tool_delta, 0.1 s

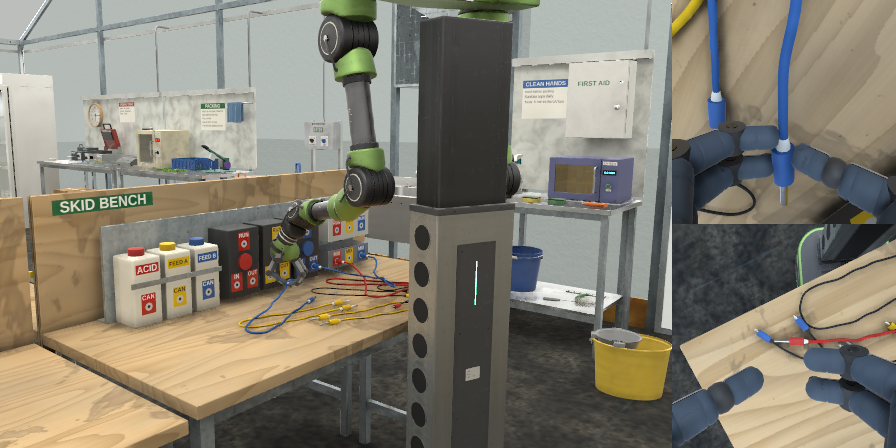R 426 342 2092, 12 97 -23, -88 0 -48, 27, tips 0 -23 130, 12 22 130, -12 22 130. L -144 497 1899, 9 99 9, -97 7 25, 8, tips 0 13 127, 12 -11 130, -12 -13 131. Base. Camera 546, 0 16 99, 100 0 0

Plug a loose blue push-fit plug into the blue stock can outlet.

R501500500500500500499t500500499i500500500m500500500 L521505449501502480492t500489493i500508496m500510495 B500500500
